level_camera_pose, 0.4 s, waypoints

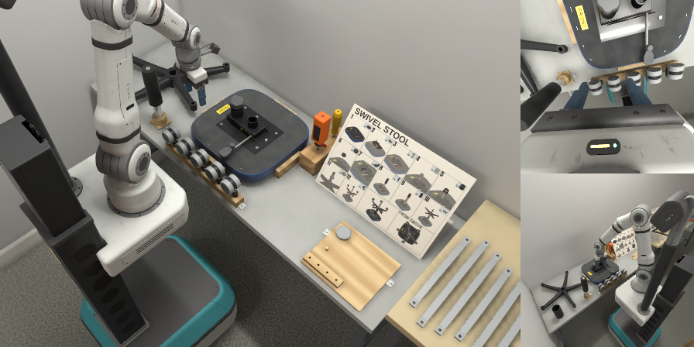R -206 1038 1136, 2 100 0, 61 -1 -79, 72. Base. Camera 1965, 0 79 62, 100 0 0
R448759534502600500561499421072 B500500500

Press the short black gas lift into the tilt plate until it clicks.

R419745555501600500569500427072
